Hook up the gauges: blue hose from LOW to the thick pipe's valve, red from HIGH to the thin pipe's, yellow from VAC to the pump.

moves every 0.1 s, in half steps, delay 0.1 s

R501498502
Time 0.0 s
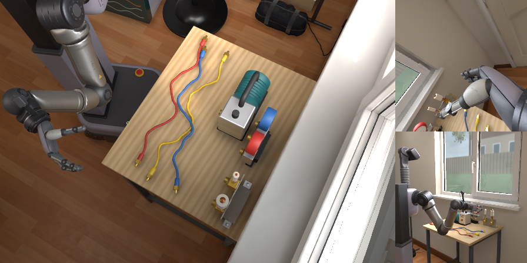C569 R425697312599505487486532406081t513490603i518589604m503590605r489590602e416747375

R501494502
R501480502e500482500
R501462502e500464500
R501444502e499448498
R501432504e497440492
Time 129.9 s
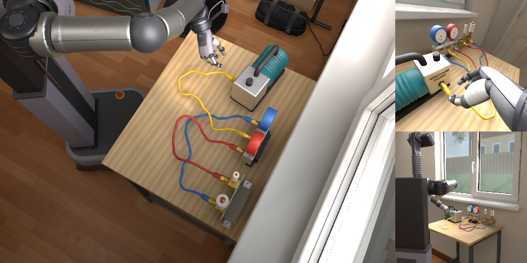C569 R519739400559580494474511404017t513518604i513560605m505536562r492534555e470662370

R527454497499456522500
R531458496497456523500
R533460495496456521500
R537462495494458522500
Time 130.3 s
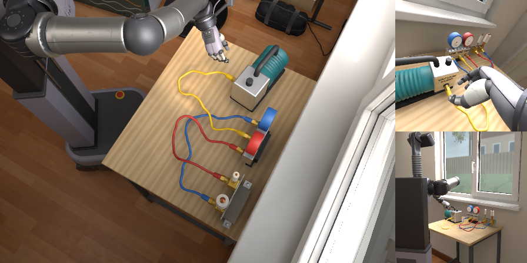C569 R522731399548587507497509400017t513518604i513560605m505536562r492534555e469655364

R541464494493458520500
R543466495492458521500
R545470494489458520500
R545472494489458520500
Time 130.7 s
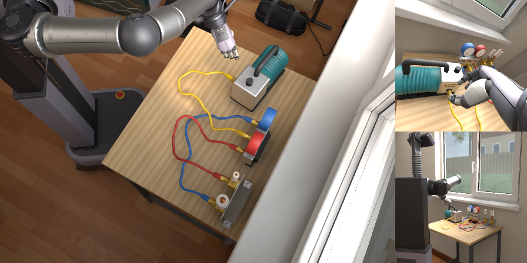C569 R529725398533593514523507403017t513518604i513560605m505536562r492534555e468652361

R545474494488456518500
R548478495486456519500
R550480494486456517500
R550484494484458518500
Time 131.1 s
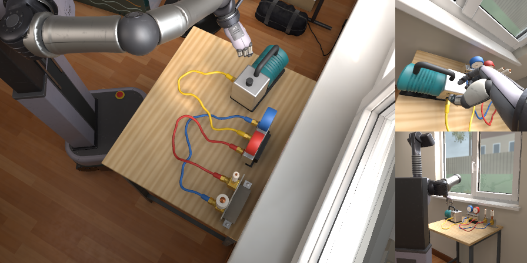C569 R537721397518597514545504411017t513518604i513560605m505536562r492534555e468651362

R550488496483458516500
R550494496482458514500
R553502497483460512500
R557510495485464511500
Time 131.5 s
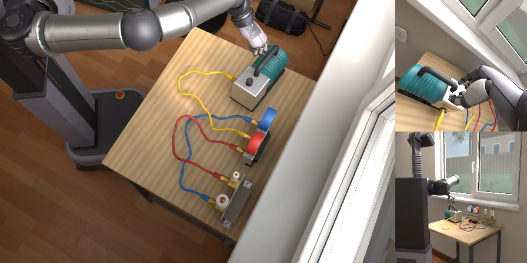C569 R545719396506600508565502424017t513518604i513560605m505536562r492534555e469653366

R550512494488472507500
R532508497
hold
hold
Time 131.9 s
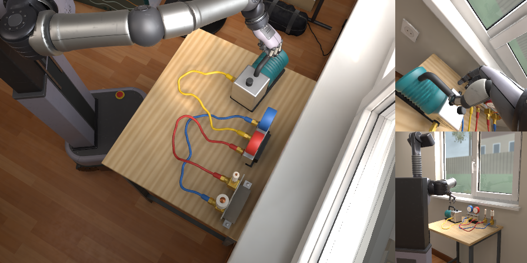C569 R553721394499600501577501436017t513518604i513560605m505536562r492534555e470659373

R498498501
hold
hold
Rt513505500i500507501m500501503r500500501
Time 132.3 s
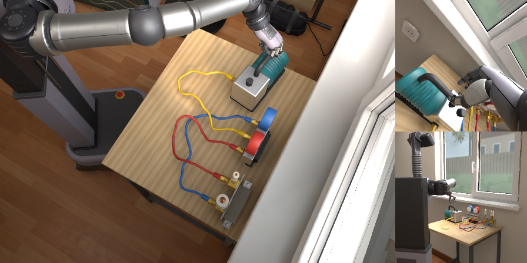C569 R554721394500600500578500437017t513518604i513560605m505536562r492534555e470660374

Rt534522494i501529497m498510527r500499513
Rt543539481i505548486m496546543r497521540
Rt531551467i507547479m498583525r494564540
Rt499553462i507530482m500582496r494583516
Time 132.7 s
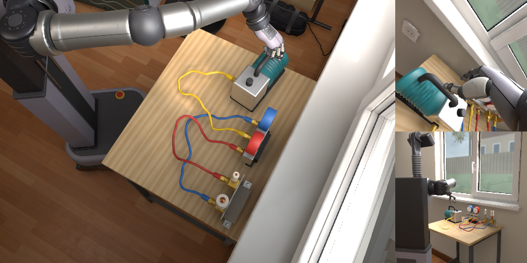C569 R554721394500600500578500437018t545535600i514587603m504546591r491533572e470660374

Rt490535473i506512490r497566490
Rt491516487i504506494m501514490
Rt496504497i501496502m501498501r500511490
Rt501499501i499477510m500481511r500497502
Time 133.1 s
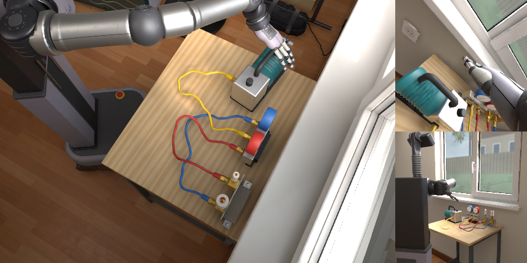C569 R554721394500600500578500437023t550585563i522617585m503626589r486616588e470660374

Rt504496503i498459508m501462510r502474511
Rt503496503i498460501m500455501r503455508
Ri499473494m500465494r503456499
Rt503498501r501474494
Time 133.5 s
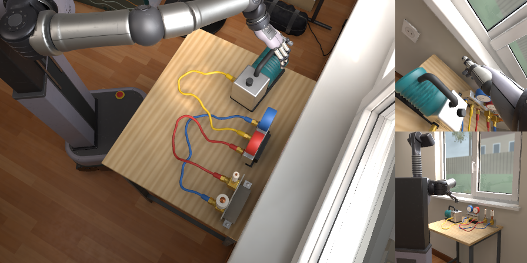C569 R554721394500600500578500437000t552583565i520579594m504588600r488593596e470660374

Rt502498501i500496497r500491496
Rr500497498
R498502501i499491495m500489494r501488493
R498528501i499489494m500488493r501487492
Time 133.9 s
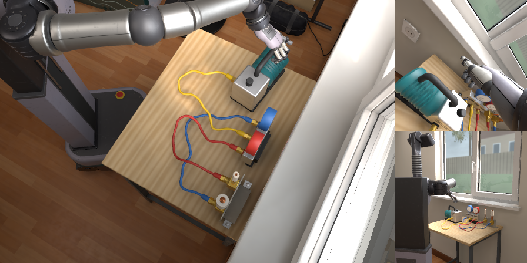C569 R554721394500600500578500437000t554581567i520568588m504571594r489567590e470660374

R497556499i499489494m500488493r501489493
R497580499i500498499m500498498r500498498
R499586498499500498500i500497498m500497498r500498498
R496576502t498501500i500497497m500496497r500497497
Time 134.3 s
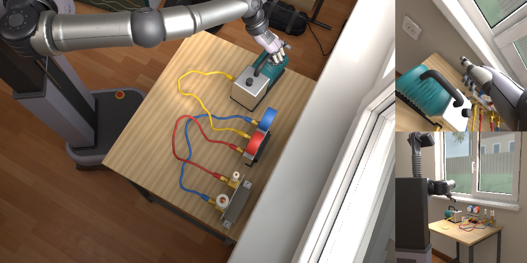C569 R554729394500600500578500437000t554580567i519556582m504558586r490554582e470664375

R495556504t497502499i500496497r500496497
R490532507t496502499i500496496m500495496r500496496
R485514511t501499500i500499499m500499499r500498499
R480504515
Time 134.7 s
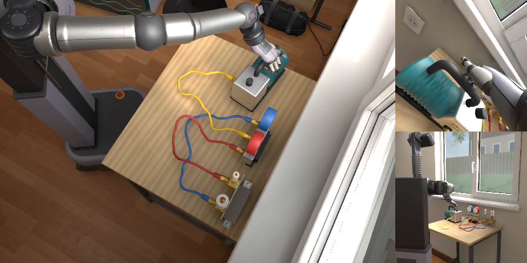C569 R554739394500600500578500437000t551582566i519553579m504554583r490551579e470671378

R477496518
R477494518
R479494518r500499499
R482494514r500499498
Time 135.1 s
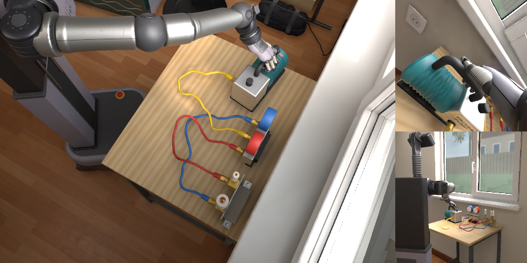C569 R551740396500600500577500437000t553581566i519554579m504554583r490551580e470669376

Rt501499502i500498498
Rt501498503r500499498
Rt502497504i500498497
Rt503496504r500499498
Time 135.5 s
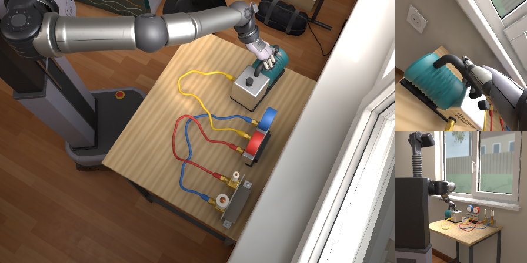C569 R550740397500600501577500436000t553583565i519553580m504554583r490551579e470668375

Ri500498497
Rt501497503i500500499m500493491r500500499
R494500507t501498502r500501500
R495500504i500499499m501496494r500499499
R497502503i500498498m501499498r500498498
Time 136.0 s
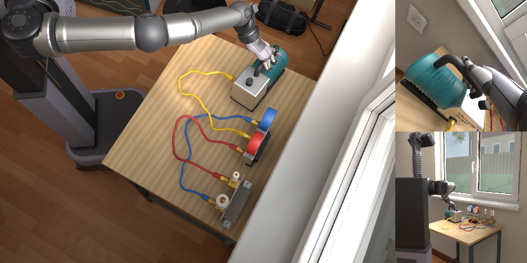C569 R550740397500600501577501436000t552583564i519554580m503549577r489551579e470668375

R499504503i500497497m501498497r500497497
R501504502i500496496m500497496r500496496
R501506502i500495495m500497495r500496495
R502506499i500495494m500497494r501496495
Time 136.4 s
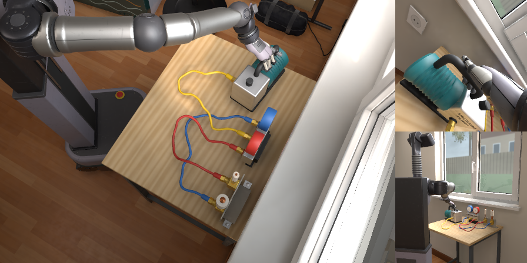C569 R550740397501600501577500436000t553583564i519552578m504547575r489548577e470669375

R502506499i500495494m500497494r501496495
R502506499m500498494r500497496
R502506499i500496495m500498494r500497496
R503508497i500497495m500498494r500497496
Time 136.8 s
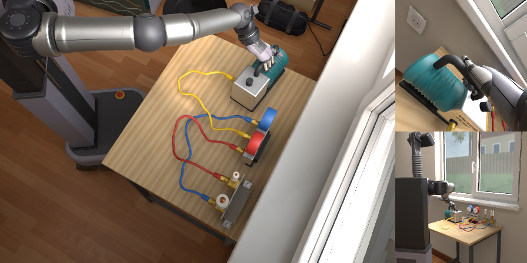C569 R551741397502600501577499437000t553583564i518546574m504542569r490544572e470670376

R503508497i500497495m500498494r500498496
R505508496i500497495m500499494r500498495
R505508496i500497495m500499494r500498495
R504508494i500497495m500499494
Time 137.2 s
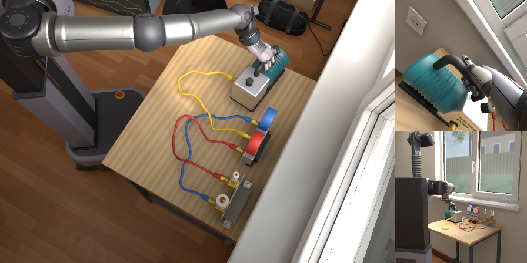C569 R551741396503600501577499437000t553583563i518543571m504539565r490541569e470671377

R504508494496500506500i500498495m500499494r500498495
R506508493i500498495m500499494
Ri500498495m500500494r500499495
Ri500498495m500500494r500499495
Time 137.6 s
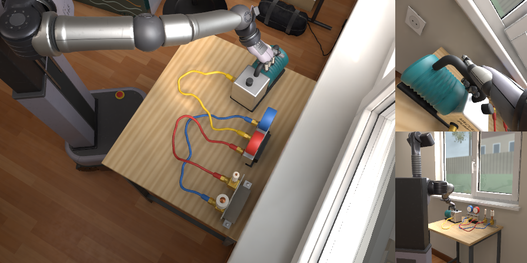C569 R552742396503600501577498436000t554583563i518539567m504536559r490538565e470672377

Ri500498494m500500494r500499495
Rr500499495
Ri500499494m500501495r500499495
Ri500499494m500501495r500499495
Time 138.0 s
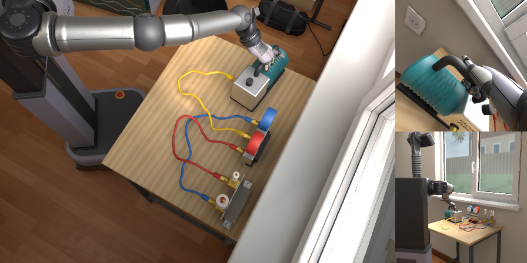C569 R552742396504600502577498436000t554583563i518536564m504534556r490536562e469672378

R500502496m500501495r500499495
R499492498i501499494m500501495r500500495
R498482501m500501495r500500495
R498476501493498509500i501500494m500501495
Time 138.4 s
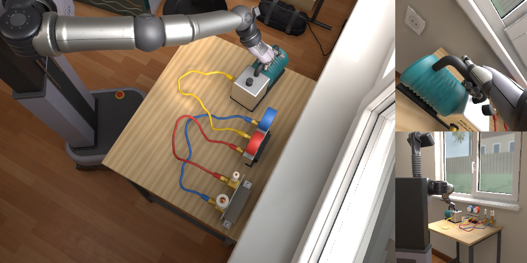C569 R553742396503600502577498436000t554583563i518534560m504534554r490534558e469672378

R496470500491500510500i500500494r500500495
R484470494489504511500m500501494
R472470486488510512500
R456470473486516513500i500500494
